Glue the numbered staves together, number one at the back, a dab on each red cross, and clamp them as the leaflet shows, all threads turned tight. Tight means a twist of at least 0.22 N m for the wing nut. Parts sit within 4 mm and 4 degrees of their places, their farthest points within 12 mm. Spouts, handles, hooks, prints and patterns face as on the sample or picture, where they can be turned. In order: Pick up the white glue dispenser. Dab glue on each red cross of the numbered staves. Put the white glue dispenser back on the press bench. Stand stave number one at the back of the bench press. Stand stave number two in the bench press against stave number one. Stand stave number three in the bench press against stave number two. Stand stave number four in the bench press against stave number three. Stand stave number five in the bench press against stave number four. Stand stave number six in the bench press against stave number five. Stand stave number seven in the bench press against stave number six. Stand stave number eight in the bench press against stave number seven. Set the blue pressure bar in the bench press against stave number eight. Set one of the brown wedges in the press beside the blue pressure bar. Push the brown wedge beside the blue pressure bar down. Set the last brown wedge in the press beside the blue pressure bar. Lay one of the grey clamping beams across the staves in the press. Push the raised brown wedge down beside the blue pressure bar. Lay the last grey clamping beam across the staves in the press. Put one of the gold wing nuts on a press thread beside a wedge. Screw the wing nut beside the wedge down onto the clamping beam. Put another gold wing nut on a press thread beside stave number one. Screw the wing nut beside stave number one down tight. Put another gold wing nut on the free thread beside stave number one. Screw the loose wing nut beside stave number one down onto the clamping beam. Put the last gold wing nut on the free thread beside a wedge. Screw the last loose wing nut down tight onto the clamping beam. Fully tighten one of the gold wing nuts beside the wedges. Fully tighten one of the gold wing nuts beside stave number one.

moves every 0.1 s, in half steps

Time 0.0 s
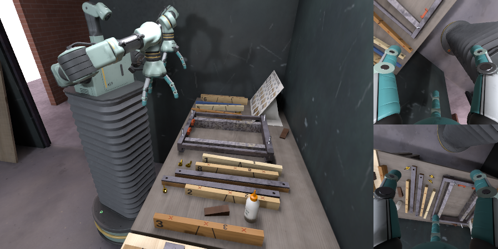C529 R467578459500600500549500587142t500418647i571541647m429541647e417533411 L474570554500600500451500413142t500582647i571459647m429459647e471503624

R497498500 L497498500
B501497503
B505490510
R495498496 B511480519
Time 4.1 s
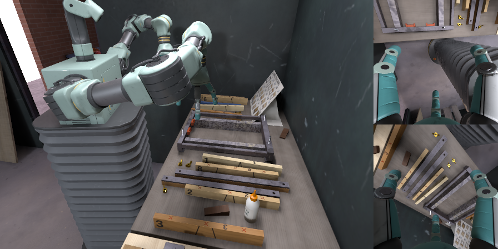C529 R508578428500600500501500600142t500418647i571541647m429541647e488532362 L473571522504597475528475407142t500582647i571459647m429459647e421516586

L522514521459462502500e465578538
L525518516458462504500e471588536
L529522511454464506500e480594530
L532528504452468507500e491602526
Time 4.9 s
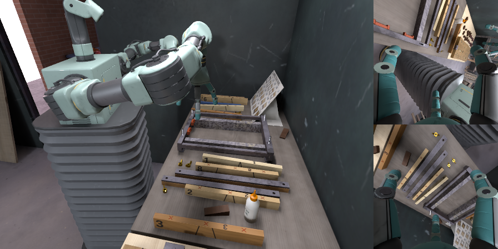C529 R508578428500600500501500600142t500418647i571541647m429541647e488533362 L487581522516567428564437456142t500582647i571459647m429459647e416553597

L543536447454486519500e546604491
L543534437460492518500e559600484
L543528427463496517500e566592477
L541526421467500518500e574580470
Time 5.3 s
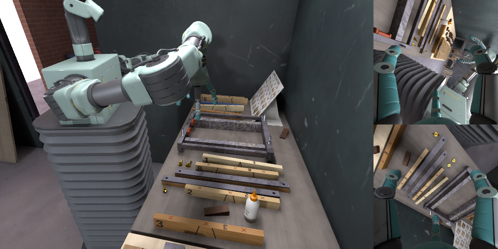C529 R508578428500600500501500600142t500418647i571541647m429541647e488533362 L496587511514547413574437479142t500582647i571459647m429459647e426571594

L537522415471502519500e574568467
L531520414477504518500e576554464
L525516414481504519500e573544461
L521512421485506517500e567534462
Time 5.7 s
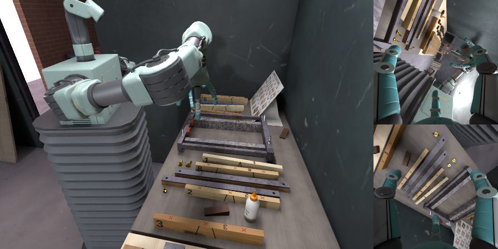C529 R508578428500600500501500600142t500418647i571541647m429541647e488533362 L502591495507533406582444487142t500582647i571459647m429459647e439582588

L514510426488506513500e562524463
L511508434492506511500e556516467
L507506443496506509500e548514471
L506504455498504506500e538512475
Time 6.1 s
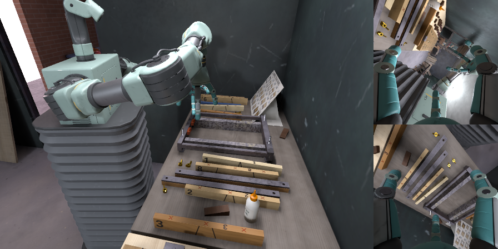C529 R508578428500600500501500600142t500418647i571541647m429541647e488533362 L505593482501527404586450487142t500582647i571459647m429459647e450586582

L502502467498502503500e529506481
L500500480498502503500
hold
hold
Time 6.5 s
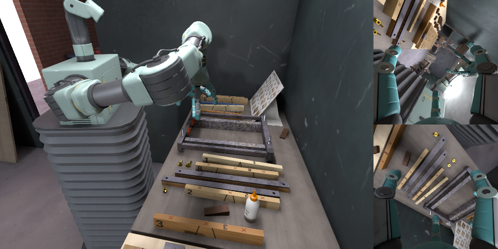C529 R508578428500600500501500600142t500418647i571541647m429541647e488533362 L506594478498525403587452486142t500582647i571459647m429459647e453587580

L497496498
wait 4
L495496496
L495494496
hold
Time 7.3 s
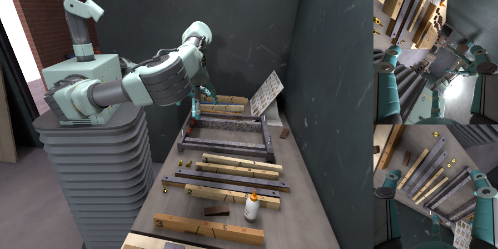C529 R508578428500600500501500600142t500418647i571541647m429541647e488533362 L506594477498525403587452486142t500582647i571459647m429459647e453587580

hold
hold
R528500461500508500500t500507500i494497500m506497500
R557502425500514500500t500512500i490494500m510494500
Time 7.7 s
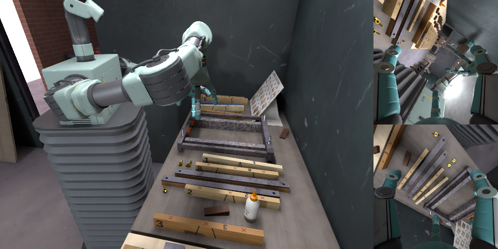C529 R510578427500600500502500600142t500420647i569540647m431540647e488533361 L506594478498525403587452486142t500582647i571459647m429459647e453587580

R577508401500520500500t500511500i490494500m510494500 L498498496
R577514398501520498500t500509499i491495499m509495499
R577524401501520498500t500506500i491495500m509495500
R575534404500520500500t500505500i490494500m509494500
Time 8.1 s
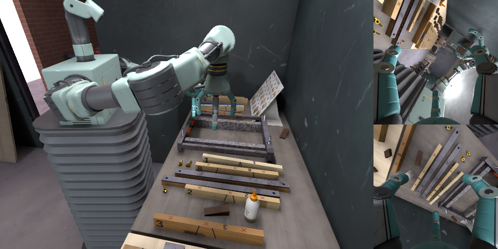C529 R525581408499600501515499599115t500434647i556533647m444533647e484534352 L506594477498526403587452486142t500582647i571459647m429459647e453587580

R572548409498520499500t500505500i490494500m510494500
R567558415498520499500t500507500i490494500m510494500
R563570420500520497500t500508500i490494500m510495500
R558580424498520499500t500508500i490494500m510494500
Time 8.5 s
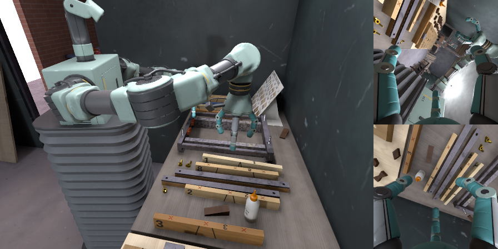C529 R539592392499600501528500596092t500441647i544526647m455526647e483541349 L506594477498525403587452486142t500582647i571459647m429459647e453587580

R552590432498520499500t500508500i490494500m510494500
R546596440498520499500t500508500i490494500m510494500
R542604446500520497500t500509500i495498500m505498500
R537606453500520497500t500511500i496498500m505498500
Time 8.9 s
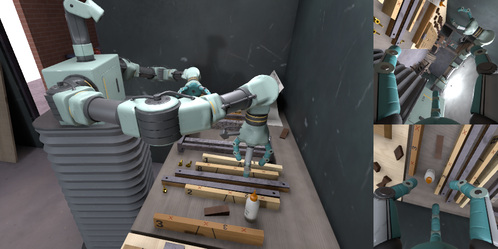C529 R549610380499600500540500591068t500452647i534519647m466519647e485552349 L506594477498526403587452486142t500582647i571459647m429459647e453587580

R527594463501518498500t500512500
R519576474501514498500t500504499i492495498m508495498
R509544484t500517495i476486490m524486490
Rt500505499i495497499m505497499
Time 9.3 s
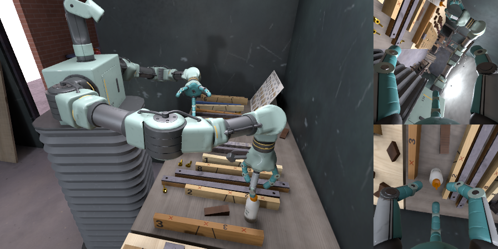C529 R553626374500600501549500587045t500464645i524514644m476514644e486561351 L506594477498526403587452486142t500582647i571459647m429459647e453587580

R497498500498500499500t500500501i507504502m493504502
hold
R497496500
R499512502
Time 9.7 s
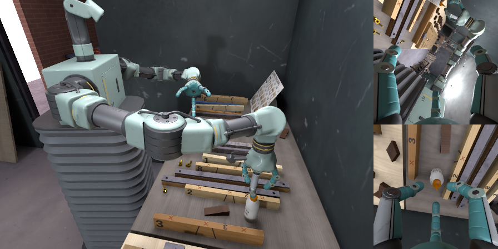C529 R553626375500600500549500587054t500464646i530517646m470517646e486561351 L505594477498526403587452486142t500582647i571459647m429459647e453587580

R499540504
R499564504
R499572502
R497568500
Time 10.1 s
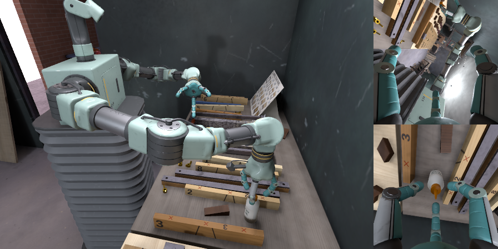C529 R554636375500600500549500587056t500464646i531518646m469518646e487567353 L506594477498526403587452486142t500582647i571459647m429459647e453587580

R496562499
R496546499
R496524499
hold
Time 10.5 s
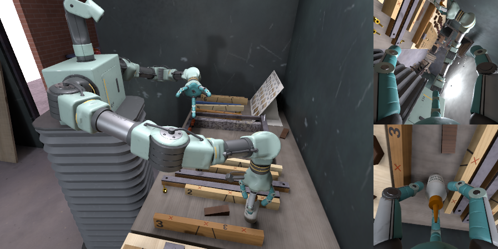C529 R554646375500600500549500587056t500464646i531518646m469518646e487573355 L506594477498526403587452486142t500582647i571459647m429459647e453587580

hold
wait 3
R496494499
hold
R496494499
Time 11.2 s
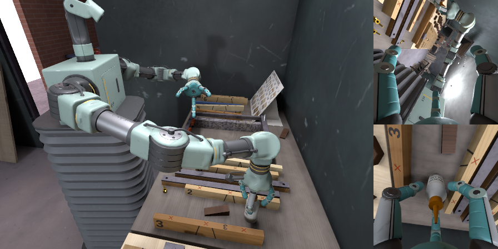C529 R554645375500600500549500587056t500464646i531518646m469518646e487573355 L506594477498526403587452486142t500582647i571459647m429459647e453587580

R496496499
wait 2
Rt500505500i496498500m504498500 Lt500493500i494503500m506503500
Lt500488500i489506500m511506500
Ri496498500m504498500 Lt500489500i490506500m510506500
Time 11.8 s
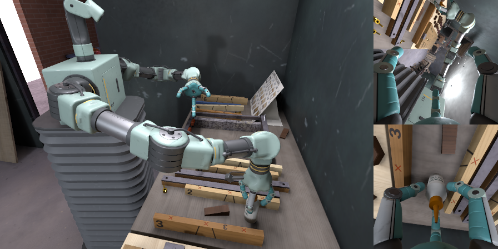C529 R554645375500600500549500587050t500468646i528517646m472517646e487573354 L506594477498526403587452486134t500575647i565462647m435462647e453587580

Rt500505500i496498500m504497500 Lt500491500i491506500m509506500
Ri496498500m504497500 Lt500494500i491506500m509506500
Rt500504500i496498500 Lt500495500i490506500m510506500
Rt500505500i501500500m499500500 Lt500495500i490505500m510505500
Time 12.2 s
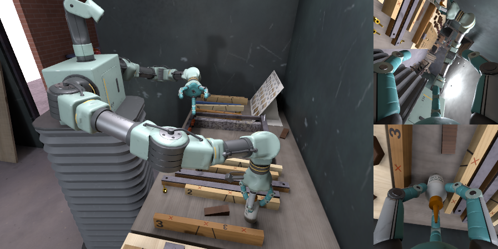C529 R554645375500600500549500587042t500472647i525515647m475514647e487573354 L506594477498526403587452486109t500565647i553470647m447470647e453587580

Rt500505499i494496498m506496498 Lt500493500i490505500m510505500
Rt500510496i486492494m515492494 Lt500492500i490505500m510505500
Rt500515493i479487489m522487489 Lt500492500i490506500m510506500
Ri480488490m521488490 Lt500492500i490506500m510506500
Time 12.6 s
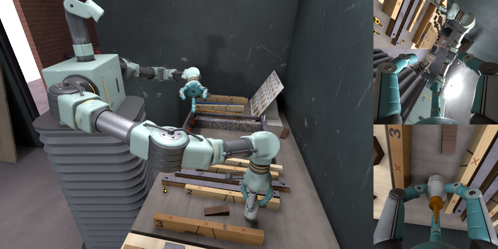C529 R554645375500600500549500587038t500474646i524514646m476514646e487573354 L506594477498526403587452486086t500556647i542476647m458476647e453587580

Lt500491500i490506500m510506500
Lt500491500i496503500m504503500
Lt500489500i495503500m505503500
Lt500488500
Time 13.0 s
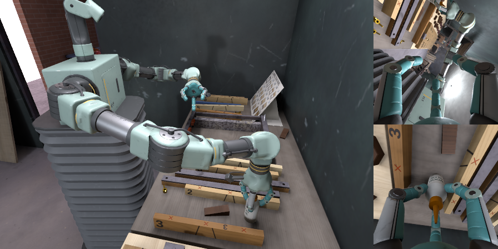C529 R554645375500600500549500587038t500474646i524514646m476514646e487573354 L506594477498526403587452486066t500545647i534481647m466481647e453587580

Lt500497499i494503498m506503498
Lt500498500i499500500m501500500
Lt500497500
R496492499 L497502500494500498500
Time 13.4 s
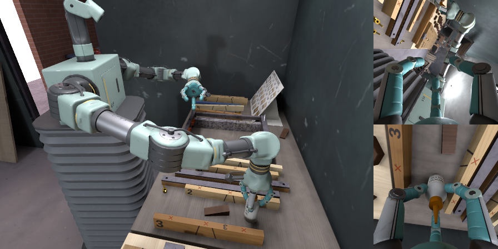C529 R554645375500600500549500587038t500474646i524514646m476514646e487573354 L506594477498526403587452486057t500539647i530482647m470482647e453587580

R496482499 L496514505478500499500i501500500m499500500
R497464500 L496526509464498501500
R497444500 L496528509462498502500
R491424509507500500500 L498522506470498500500
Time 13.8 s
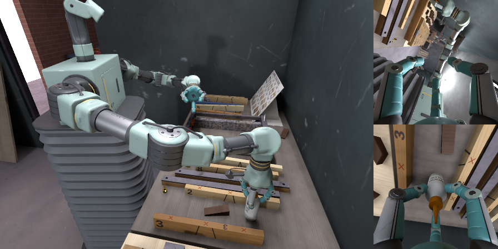C529 R554640375500600500549500587038t500474646i524514646m476514646e487570353 L505597478499508400587450495056t500536647i531482647m469482647e448596578

R476404530528502498500 L499510502483500500500
R459394549550502499500
R447394566563500499500
R441402574564500500500
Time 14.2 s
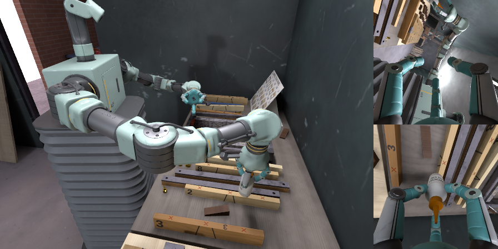C529 R548622384501597525549478584038t500474646i524514646m476514646e481565343 L506598479499500400587450499056t500536647i531482647m469482647e447600577

R438414586564500500500i480490491 L496498499
R434426593564500500500
R430436600564500500500
R427446603564500500500
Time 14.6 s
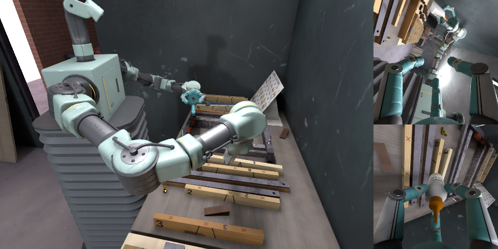C529 R536607402501579562549446568038t500474646i523514646m476514646e472572335 L505599479499500400587450499056t500536647i531482647m469482647e447600577

R425458606566500501500
R424468608566500501500
R421476611566500501500
R420484613566500498500
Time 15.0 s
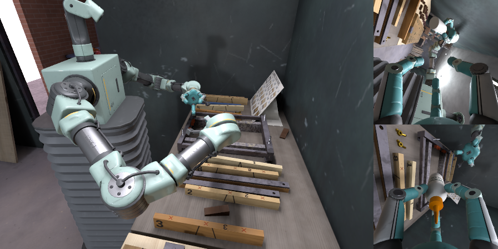C529 R522600423501547588550423541038t500474646i523514646m476513646e464588332 L505599479499500400587450499056t500536647i531482647m469482647e447600577

R421490615564500500500
R425494609562502500500
R436498594553500502500
R452500566540500499500
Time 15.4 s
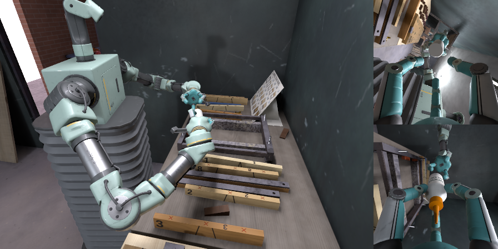C529 R508598443501510599550414508038t500474646i523514646m476513646e456609340 L505599479499500400587450499056t500536647i531482647m469482647e447600577

R474498536523500499500
R489498512
hold
hold
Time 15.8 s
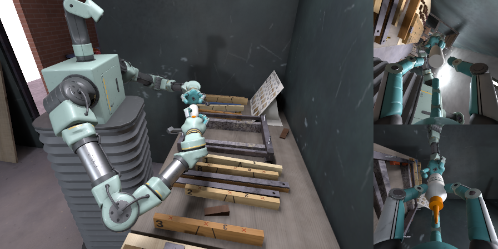C529 R505598448501500600550413500038t500474646i523514646m476513646e453615343 L505599479499500400587450499056t500536647i531482647m469482647e447600577

Rm520490491
hold
R497498500
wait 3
L496496478
L496496458498498499500
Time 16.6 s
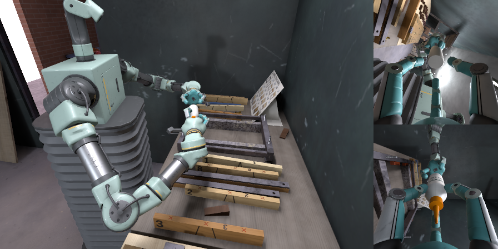C529 R505598448501500600550413500038t500474646i523514646m476514646e454615343 L505599477499500400587450499056t500536647i531482647m469482647e448600577

L495494442
L496496440
L497496443
L497498450
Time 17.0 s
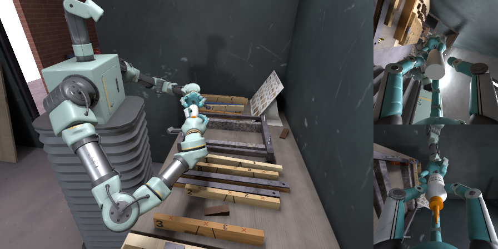C529 R505598448501500600550413500038t500474646i523514646m476514646e454615343 L505598466500500400586450500056t500536647i531482647m469482647e452603572

L498496469
hold
L497498498
L496498499
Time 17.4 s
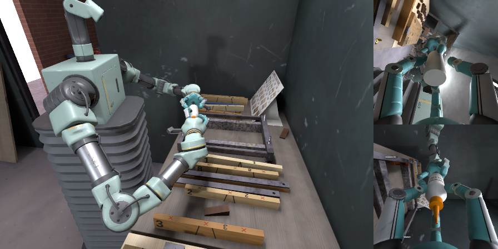C529 R505598448501500600550413500038t500474646i523514646m476514646e454615343 L505598463500500400586450500056t500536647i531482647m469482647e454604570

hold
Lt500494500i495502500m505502500
R498498499
Lt500494500i496503500m504503500
Lt500494500i496503500m504503500
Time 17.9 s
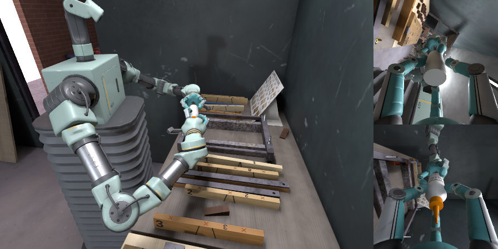C529 R505598448501500600550413500038t500474646i523514646m476514646e454615343 L505598463500500400586450500046t500530647i527484647m473484647e454604570

Lt500494500i496503500m504503500
Lt500494500i495502500m505502500
Lt500498499i498501499m501500499
Rt500515494i481489492m521490491 Lt500493497i491506496m509505496
Lt500487494i483510492m516510492
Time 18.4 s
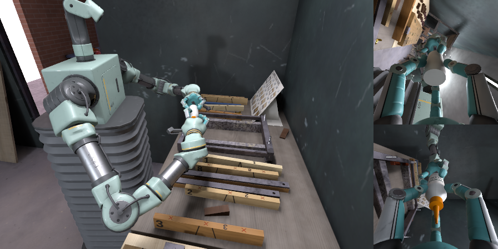C529 R505598448501500600550413500038t500474646i524514646m476514646e453615343 L505598463500500400587450500040t500526647i525485647m475486646e454604570

Lt500482493i479513490m521513490
Lt500483493i479512490
Lm520512491
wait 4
L499498502
hold
hold
L497498500
hold
Ri480490491
Rt500508497i489495496m511495496
Rt500500501i500499500m501500500
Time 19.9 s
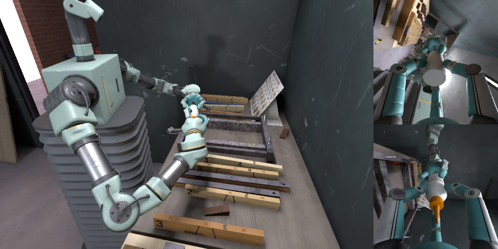C529 R505598448501500600550413500041t500472647i525514647m476514647e454615344 L505598463500499400586450500038t500525646i524486646m477486646e454604570

Rt500498500i501501500m499501500
Rt500498500i502501500m498501500
Rt500497499i503502500m497502500
Rt500494500i505503500m495503500
Rt500493500i505503500m495503500
Rt500496500
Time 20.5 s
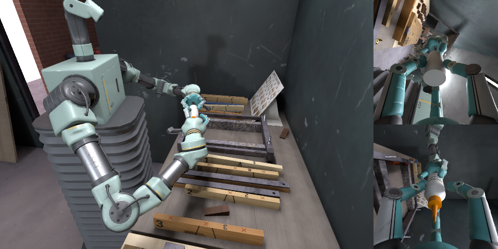C529 R505598448501500600550413500052t500466646i529517647m471517647e453615343 L505599463500500400587450500038t500525646i524486646m477486646e454604570

hold
hold
R497498488
R496498468
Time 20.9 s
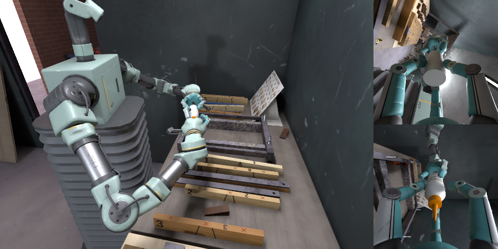C529 R505598447501500600550413500056t500464646i531518647m469518647e453615343 L505599464500500400587450500038t500525646i524486646m477486646e454604570

R496498445e477494478
R495498432
R497496423
R496498418 Li479511490m519513491
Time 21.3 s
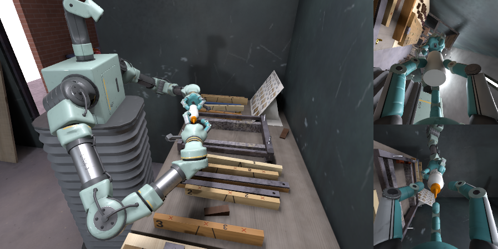C529 R505598434501500600550413500056t500464646i531518647m469518647e448613337 L505598463500500400586450500038t500525646i524486646m477486646e454604570

R496496430
R497498460
R497496488
hold
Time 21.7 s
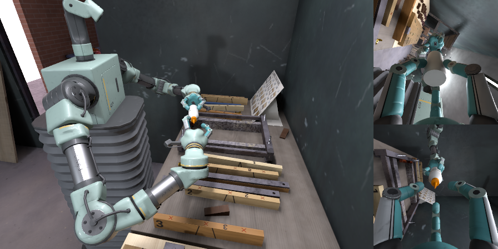C529 R505598426501500600550413500056t500464646i531518647m469518647e444611333 L505599463500500400587450500038t500525646i524486646m476487646e454604570

hold
hold
hold
B499502495
B498505486
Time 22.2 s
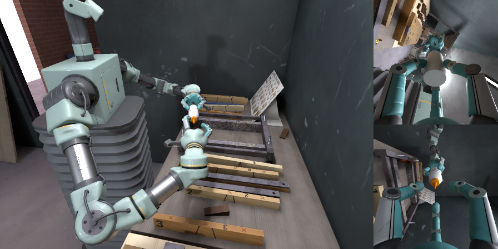C529 R505598426502500600550413499056t500464646i531518647m469518647e443611333 L505599463500500400587450500038t500525646i524486646m476487646e454604570

L496496502 B497509475
B496513465
B494516456
B493519448
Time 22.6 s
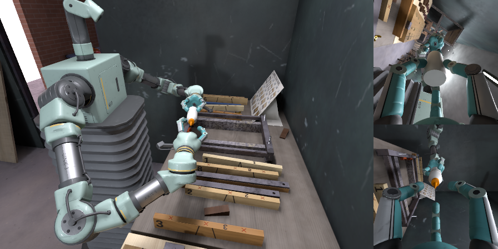C529 R500598421511500599550413494056t500464646i531518647m469518647e430611334 L504598457490500401586450491038t500525646i524486646m476487646e464604569

B493522441
B492525434
B492527428
B491529424
